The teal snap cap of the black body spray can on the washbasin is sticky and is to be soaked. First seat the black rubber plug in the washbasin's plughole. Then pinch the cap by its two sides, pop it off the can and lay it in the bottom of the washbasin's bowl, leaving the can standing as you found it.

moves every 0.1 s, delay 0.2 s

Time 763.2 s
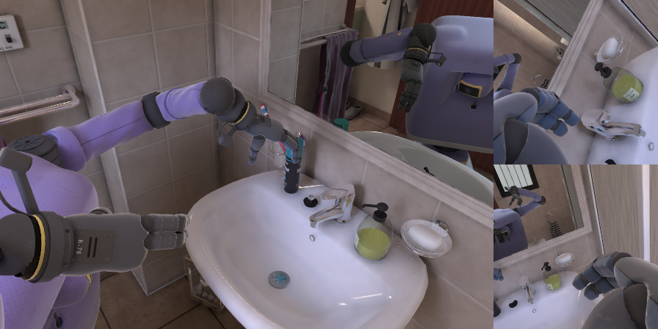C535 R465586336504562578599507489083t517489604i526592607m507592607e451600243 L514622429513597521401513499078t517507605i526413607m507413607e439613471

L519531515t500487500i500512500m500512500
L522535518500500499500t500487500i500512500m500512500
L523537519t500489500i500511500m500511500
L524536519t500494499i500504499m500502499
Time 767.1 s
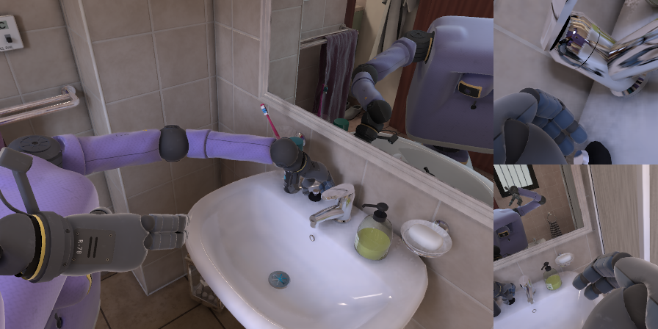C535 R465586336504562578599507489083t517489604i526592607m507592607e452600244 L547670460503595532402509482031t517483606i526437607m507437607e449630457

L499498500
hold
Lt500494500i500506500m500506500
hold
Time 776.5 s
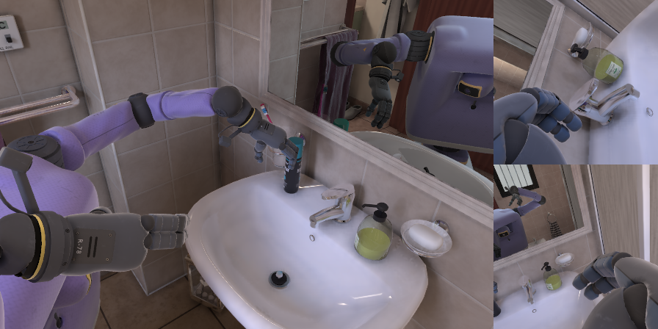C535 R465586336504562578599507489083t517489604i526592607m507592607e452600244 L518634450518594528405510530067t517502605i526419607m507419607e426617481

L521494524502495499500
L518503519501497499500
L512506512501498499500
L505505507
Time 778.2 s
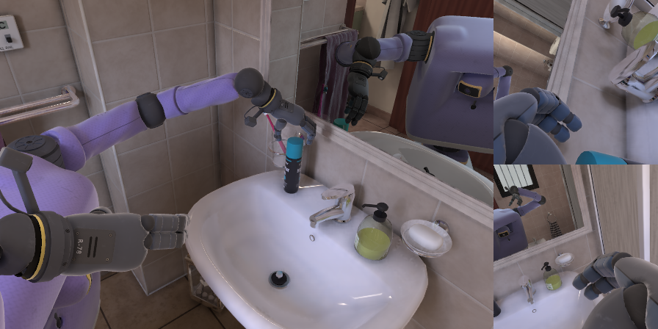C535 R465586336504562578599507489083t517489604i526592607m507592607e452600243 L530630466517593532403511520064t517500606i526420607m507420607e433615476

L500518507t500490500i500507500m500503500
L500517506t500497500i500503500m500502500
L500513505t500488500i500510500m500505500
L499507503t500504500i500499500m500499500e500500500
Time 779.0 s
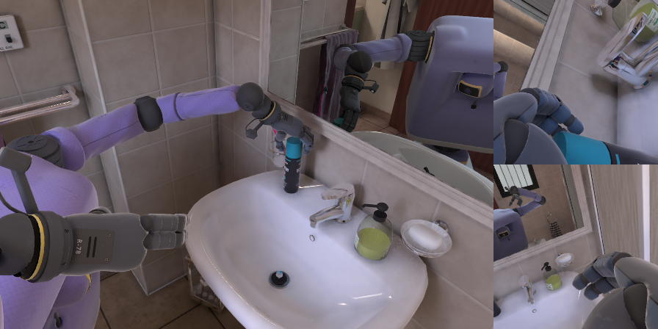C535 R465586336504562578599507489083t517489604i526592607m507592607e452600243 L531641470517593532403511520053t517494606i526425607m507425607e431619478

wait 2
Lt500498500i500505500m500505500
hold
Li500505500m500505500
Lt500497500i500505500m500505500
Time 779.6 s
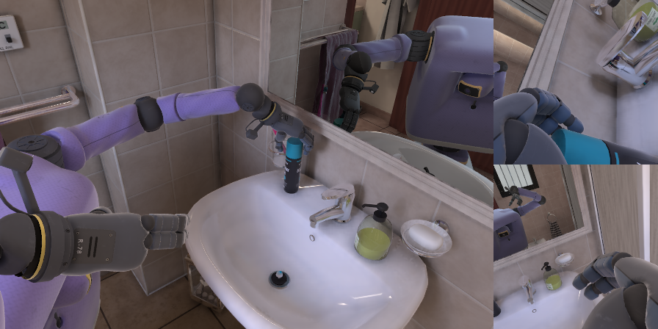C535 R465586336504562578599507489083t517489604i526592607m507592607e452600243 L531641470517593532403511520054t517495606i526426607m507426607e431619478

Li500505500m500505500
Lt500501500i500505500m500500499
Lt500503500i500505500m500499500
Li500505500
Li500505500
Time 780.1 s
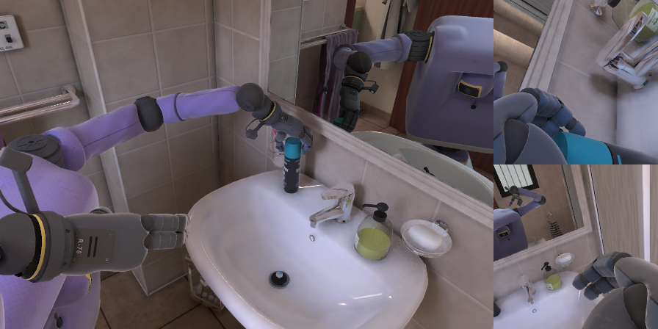C535 R465586336504562578599507489083t517489604i526592607m507592607e452600243 L531641470517593532403511520048t517494606i526431607m507431607e431619478

Lt500502500i500506500
hold
hold
Lt500502500i500506500
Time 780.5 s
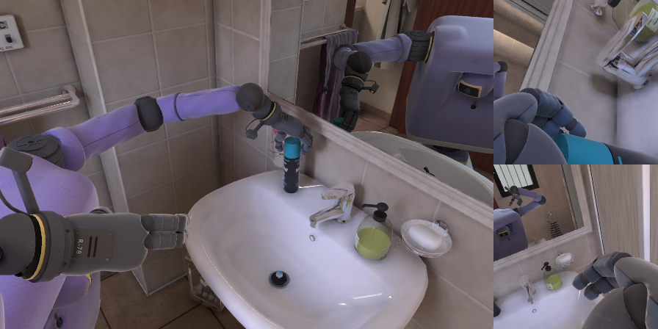C535 R465586336504562578599507489083t517489604i526592607m507592607e452600243 L531641470517593532403511520049t517497606i526432607m507432607e431619478

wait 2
Lt500502500i500506500
hold
Lt500502500
hold
Lt500502499
hold
Lt500492501i500507498m500505499
Lt501480501i500515496m500509498
Lt501471499i500520493m500512497
hold
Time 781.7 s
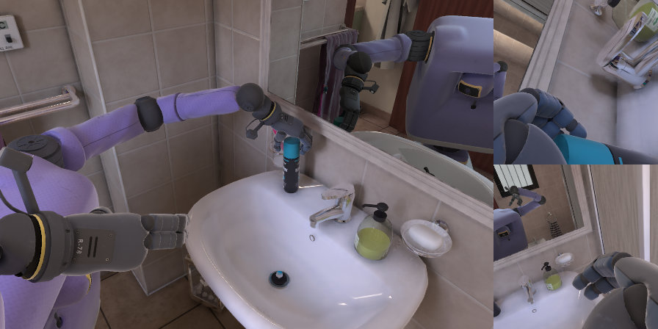C535 R465586336504562578599507489083t517489604i526592607m507592607e452600243 L531641470517593532403511520052t517502606i526435607m507435607e431619478

Lt501475498i500518494m500510498
Lm500510497
hold
L499497499t500476498
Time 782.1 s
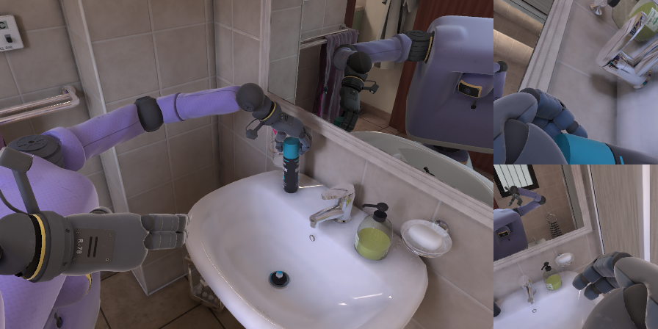C535 R465586336504562578599507489083t517489604i526592607m507592607e452600243 L531641470517593532403511520042t517496606i526438606m507438606e431619478

L499495499
L499490499
L498485499
L498483499
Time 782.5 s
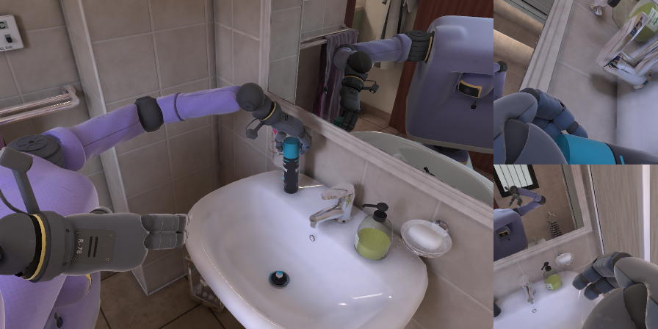C535 R465586336504562578599507489083t517489604i526592607m507592607e452600243 L531641470517593532403510520042t518496606i526438606m507438606e431619478

L499483499
L499485499
L499488500
L499492500
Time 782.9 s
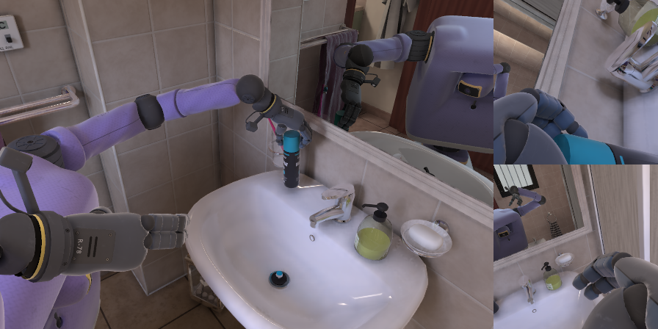C535 R465586336504562578599507489083t517489604i526592607m507592607e452600243 L531635470517593532403511520042t518496606i526438606m507438606e432617477

hold
hold
hold
R501503502501499500500t500504501i500495500m500495500 L495498497
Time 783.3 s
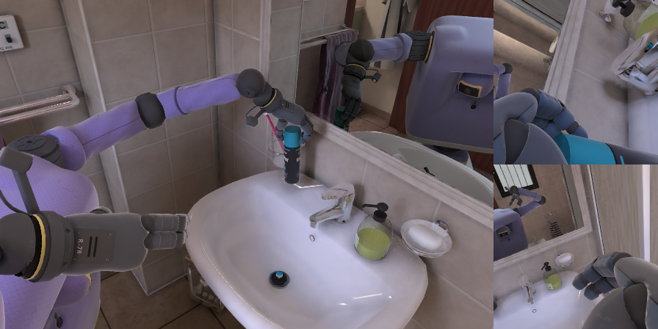C535 R465586336504562578599507489083t517489604i526592607m507592607e452600243 L531632470517593532403511520042t518496606i526438606m507438606e432616476

R505508505502498500500 L491498494500501500500
R510516509503497499500i500495500m500495500 L487497490500503500500t499476497
R515523513503496499500t500504501i500499500m500499500 L482496486500506500500
R520530517504495500500t500509502i500495501m500498501 L477495480500509500500
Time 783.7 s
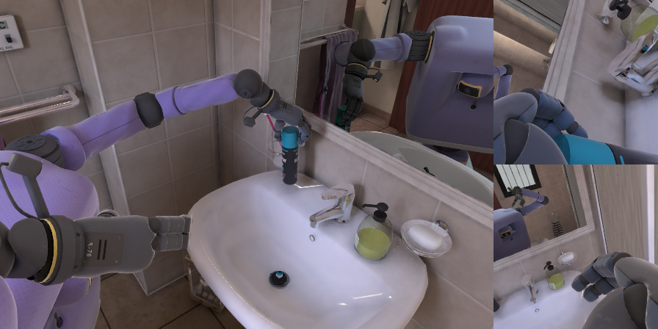C535 R467589338503560580599507491080t517492605i526588607m507588607e452602244 L529632469517593531403511521042t518496606i526438606m507438606e431616477

R523534520505494500500t500503500i500497500m500497500 L474494475500512500500
R525536521506494499500t500508501i500494500 L473493469500516500500
R525536521506494499500t500515501i500489500m500495500 L474493464500520500500
R524536521506494499500t500498500i500500499m500500499 L476494459501523500500
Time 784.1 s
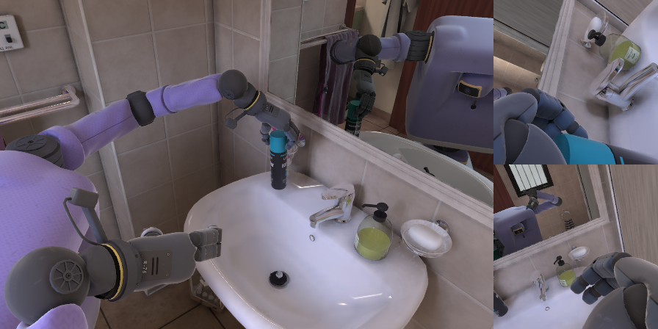C535 R476603346497556583600507500071t517498606i526585607m507585607e455615245 L520630460522593529407511536042t517496606i526439606m507439606e425617481

R524535521506494499500t500494499i500502500m500502500 L479494457501524500500e500498500
R525535521506494499500 L483495455500524500500e506498497
R525536520506494500500 L486495453500524500500e511500494
R524536521506494500500 L488496452500524500500e516501491
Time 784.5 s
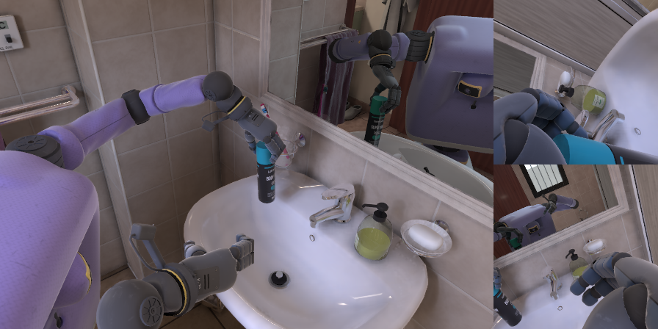C535 R487619356489548587599505510068t517500607i526583607m507583607e455631249 L511628442531593521424510565042t517496606i526439606m507439606e421617483

R524535521506494499500 L488495452500524500500
R525536521506494499500 L488496452500524500500
R525535520505494499500 L488496453500524500500
R521531518505495499500 L489496456500523500500
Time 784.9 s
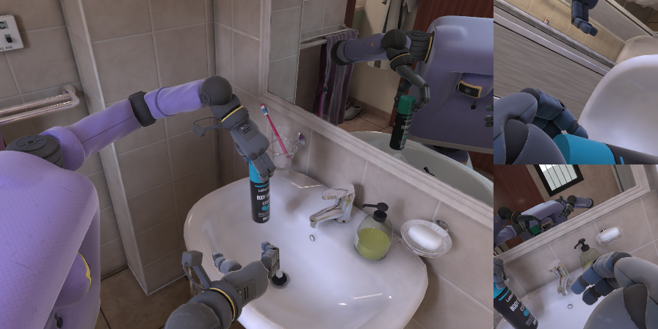C535 R497635365481541589598503520072t517496606i526584607m507584607e455642255 L506627421536593509452510587042t517496606i526439606m507439606e427617480

R517525516504496500500 L490496461500520500500
R512518511503497500500 L492496468500516500500
R508511507502498499500 L493497475500513500500
R503505503 L495497482500509500500
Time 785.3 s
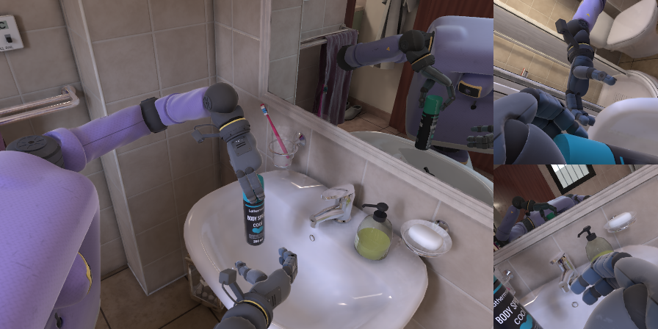C535 R506648373474535590596501527072t517496606i526584607m507584607e456648263 L502626403537593497482510598042t517496606i526439606m507439606e435618474

L496498487500506500500e507498493
L497498493
L498498497500501500500
hold
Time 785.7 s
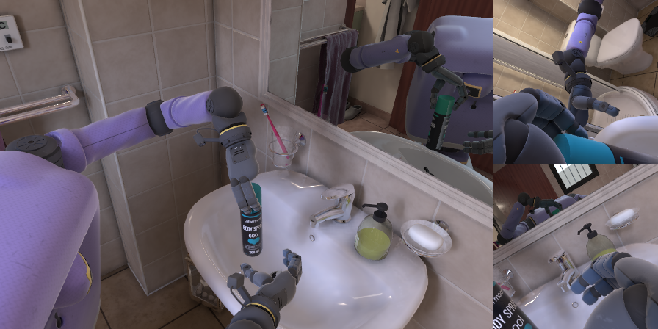C535 R508651374474534590596500528072t517496606i526584607m507584607e457648266 L501626396536593493494510599042t517496606i526439606m507439606e440618470

hold
L499498500
hold
R497496499
L499498500
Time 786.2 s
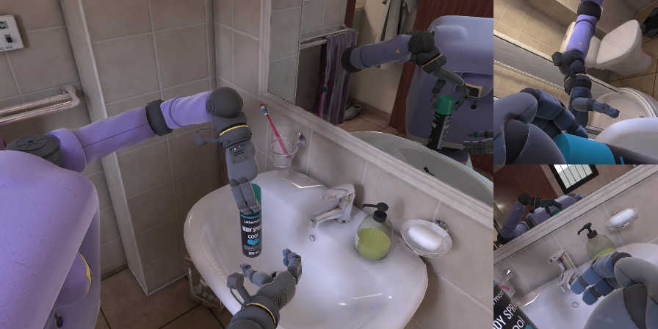C535 R508651374474534590596500528072t517496606i526584607m507584607e456648266 L501626396536593493495510599042t517496606i526439606m507439606e440617470

Lt498476498
hold
hold
hold
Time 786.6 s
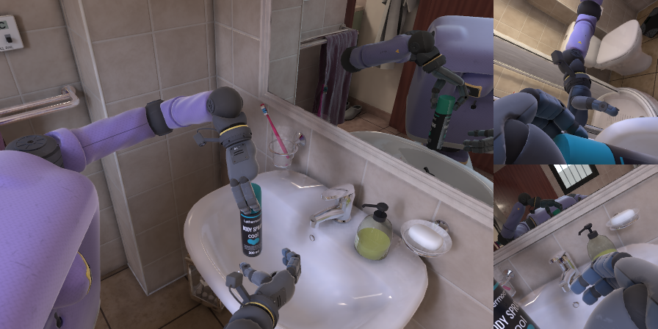C535 R507650374474534590596500528072t517496606i526584607m507584607e456648266 L501626396536593493495510599042t516496606i526439606m507439606e440617470

hold
R497499503t500505500i500496500m500496500
R496500508
R494501515i500496500m500496500
R492503521t500501500i500499500m500499500
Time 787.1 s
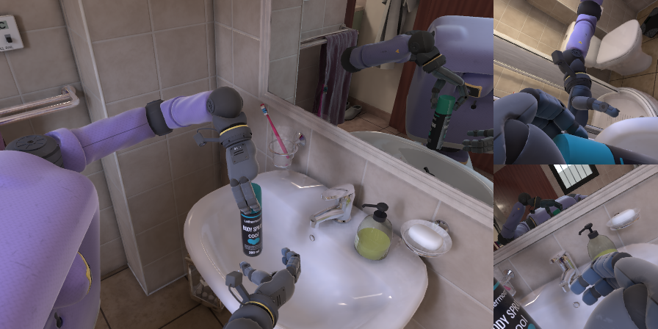C535 R507650375474535590596500528069t517498606i526583607m507583607e457648266 L501626396536593493495510599042t516496606i526439606m507439606e440617470

R490504527t500510501i500493500m500496500
R490504529t500504500i500497500m500499500
R491503527t500512500i500491500m500496500 Lt500476498
R492503523t500496499i500501500m500501500
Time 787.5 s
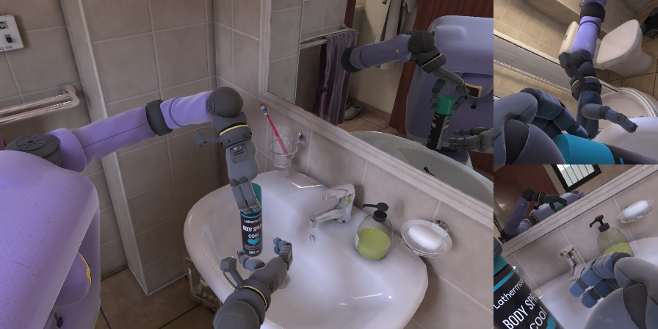C535 R504652385473534590596500528059t517504606i526578607m507578607e457650273 L501626396536593493495510599042t516496606i526439606m507439606e440617470

R493502517501500499500m500501500
R495501510
R497499504
hold
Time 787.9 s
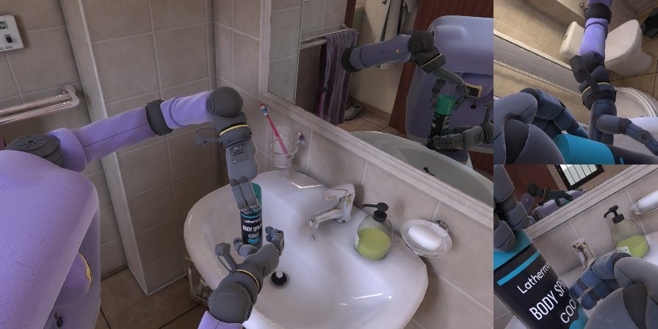C535 R502654394473534590596499529058t517504606i526578607m507578607e457653282 L501626396536593493495510599042t516496606i526439606m507439606e440617470

hold
Rt500506500i500496500m500496500
hold
Ri500496500m500496500
Rt500505500i500495500m500495500
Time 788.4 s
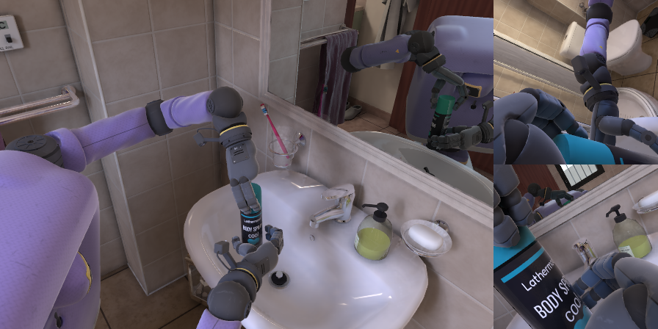C535 R501654395474534590596499529057t517505605i526577607m507577607e457653283 L501626396536593493495510599042t516496606i526439606m507439606e440617470

Rt500505500i500495500m500495500
Ri500495500m500495500 Lt501476498
Rt500504500i500495500m500495500
Rt500499500i500495500m500499500
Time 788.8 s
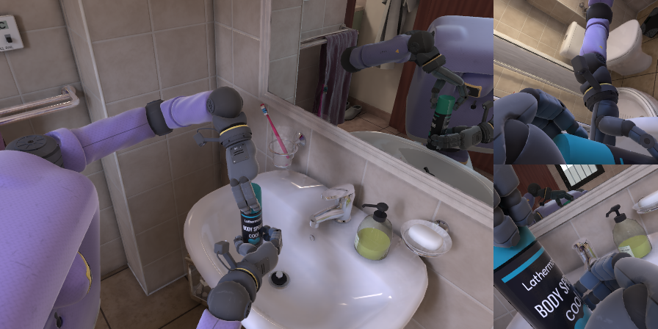C535 R501654395474534590596499529045t517510605i526571607m507571607e457653283 L501626396536593493495510599042t516496606i526439606m507439606e440617470

Ri500494500
hold
Ri500494499
hold
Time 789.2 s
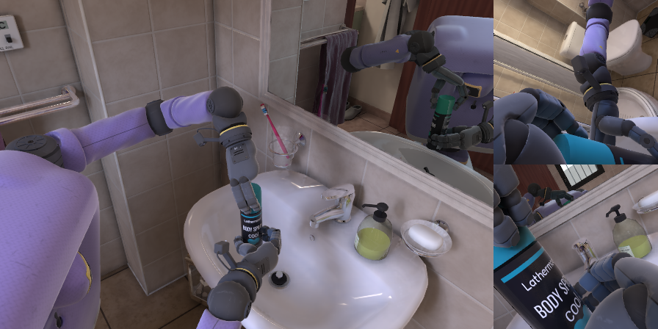C535 R501654395474534590596499529044t517509606i526568607m507568607e457653283 L501626396536593493495510599042t516496606i526439606m507439606e440617470

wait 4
Rt500506500i500496499m500498499
Rt501516499i500489498m500494499
Rt501526496i500483495m500490498
Rt502527494i500481494
Rt502528494i500481494m500489498
R499499499
Rm500489497
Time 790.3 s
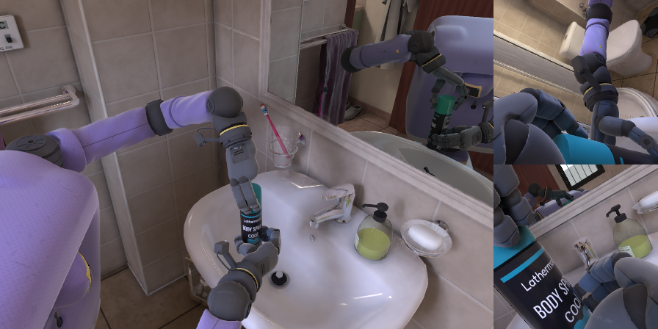C535 R501654395473534590596498529039t517511606i526566607m507566607e457653283 L501626396536593493495510599042t516496606i526439606m507439606e440617470

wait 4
R500499499
Lt502476498i500518493
R499499499
hold
hold
L499496500
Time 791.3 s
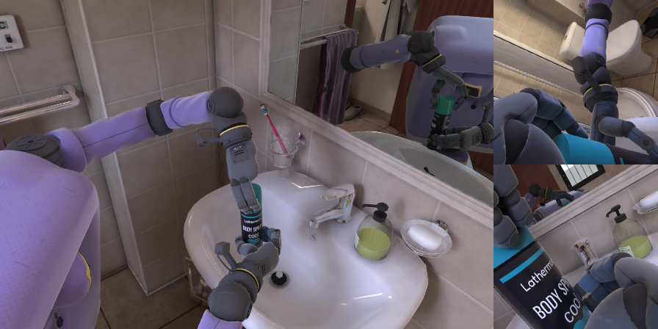C535 R502654395473534590596498529039t517511606i526566606m507566606e457653283 L501626396536593493495510599042t516496606i526439606m507439606e440617470

L499494500
L498490499
L498486499
L498482499
L498479499
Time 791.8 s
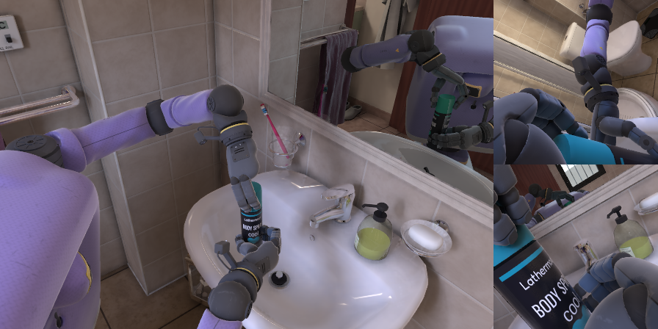C535 R502653395473533590596498529039t518511606i526566606m507566606e457653283 L501625396536593493495510599042t516496606i526439606m507439606e440617469

Rt499528494m500490498 L498480499501499500500
L499481499
L499484499
L498489499
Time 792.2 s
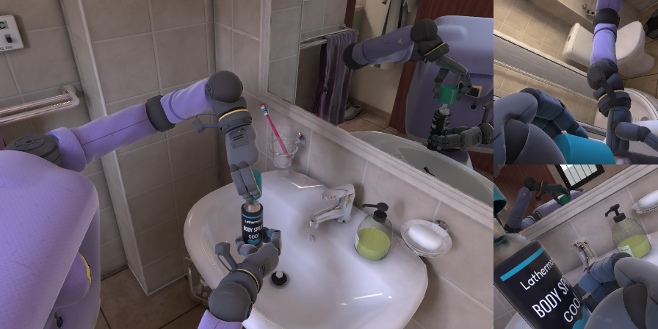C535 R502654395474534590596499529039t518511606i526566606m507566606e457653283 L501617396537593493494510599042t517496606i526439606m507439606e442614468

L498494499
hold
L499499499
hold
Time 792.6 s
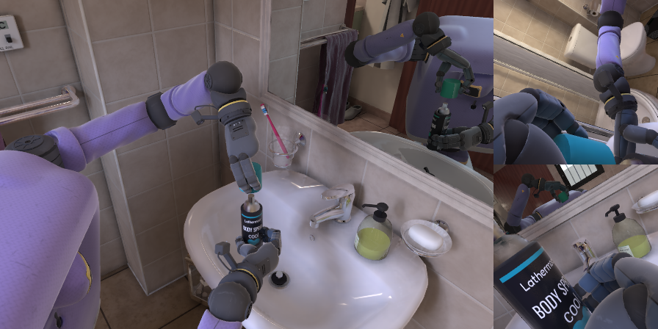C535 R502654395474534590596499529039t517511606i526566606m507566606e457653283 L501613396537593493494510599042t517496606i526439606m507439606e443611467

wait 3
L499499498
hold
hold
L498499499
hold
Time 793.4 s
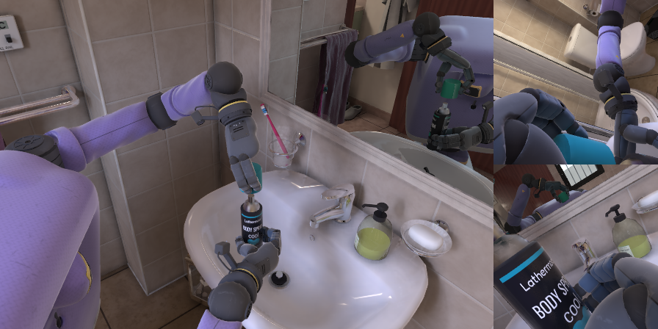C535 R502654395474534590596499529039t517511606i526566606m507566606e457653283 L501613396536593493494510599042t517496606i526439606m507439606e443611467

L502499500
L508499501500499500500
L517500502499497500500
L527500504499495499500
L535503505498493499500e510499488
L538508506498492499500
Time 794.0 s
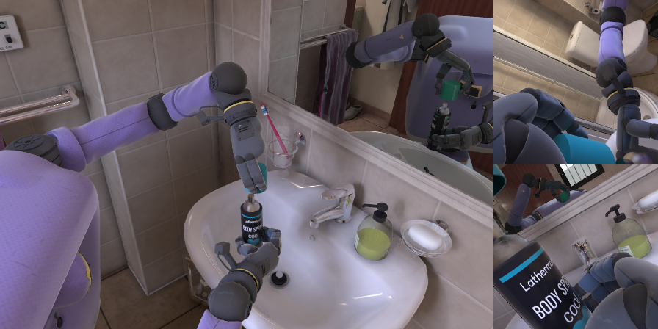C535 R502654395474534590596499529039t517511606i526566606m507566606e457653283 L505613397537593493492510599042t517496606i526439606m507439606e444612465

L536516506498492499500t499475498m500508498
L530526505497492500500
L523535505497491500500
L516542505498491499500
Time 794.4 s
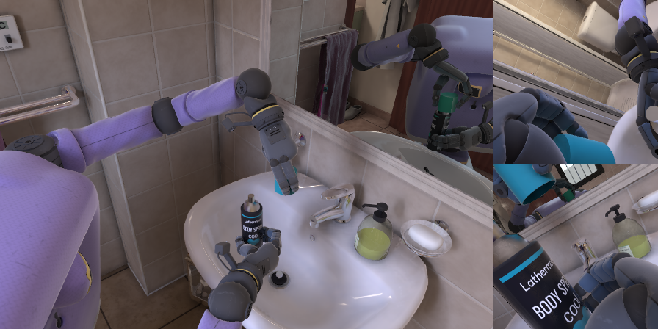C535 R502654395474534590596499529039t517511606i526566606m507566606e457653283 L521618399538592495482513597042t517496606i526439606m507439606e448613461

L511546503498491499500e495523505
L509548502498491499500e495522504
L506548501498491499500e495523503
L503549499497491500500e494524502
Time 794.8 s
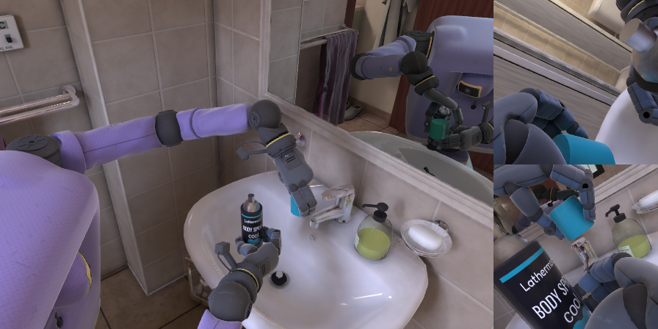C535 R502654395474534590596499529039t517511606i526566606m507566606e457653283 L529636402539592496469517594042t517496606i526439606m507439606e447621461

L500550497497491500500e494524502
L497549496498491499500
L495549496498492499500
L495548495497492500500
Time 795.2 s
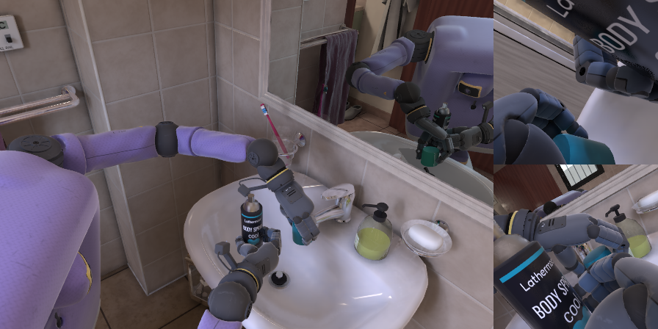C535 R502654395474534590596499529039t517511606i526566606m507566606e457653283 L531658402539592498457520588042t517496606i526439606m507439606e444631463

L494548493498491500500
L494546492498492500500
L494542492498493499500
L495537494499494499500
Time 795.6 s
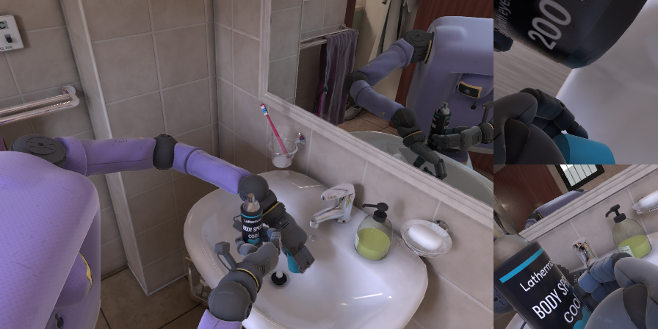C535 R502654395474534590596499529039t517511606i526566606m507566606e457654283 L530680400540592500446523581042t517496606i526439606m507439606e441642463

L496528494499496500500
L497520497
L498513499
L499507499
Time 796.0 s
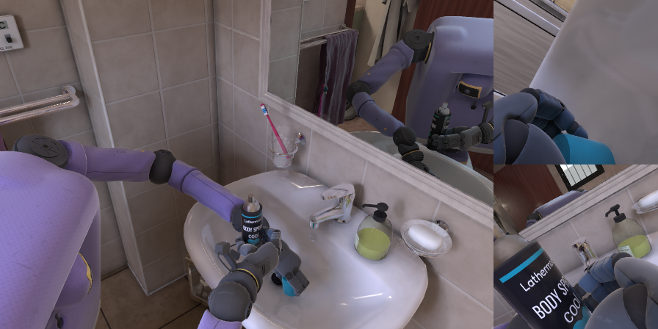C535 R502654395474534590596499529039t517511606i526566606m507566606e457654283 L528696398540592501440525576042t517496606i526439606m507439606e438651460

L499503499
hold
hold
hold
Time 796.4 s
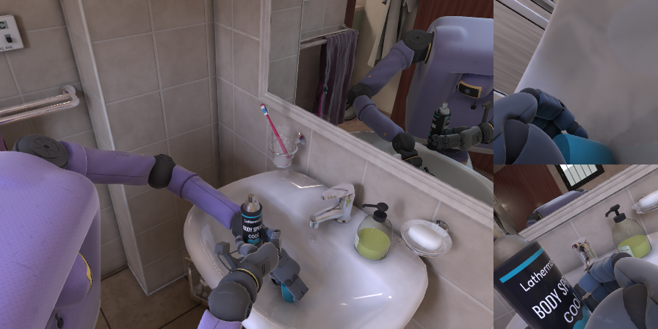C535 R502654395474534590596499529039t517511606i526566606m507566606e457654283 L528701397540592501440525576042t517496606i526439606m507439606e438653459

hold
hold
L499497500
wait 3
L499500499
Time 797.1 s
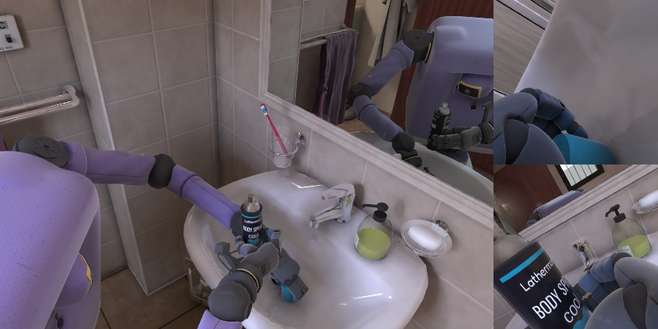C535 R502654395474534590596499529039t517511606i526566606m507566606e457654283 L528701398540592501440525576042t517496606i526439606m507439606e438653459

L499501499
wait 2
Lt500482499i500513495m500506498
Lt500494501i500505499m500502500
Lt500501500i500499500m500499500
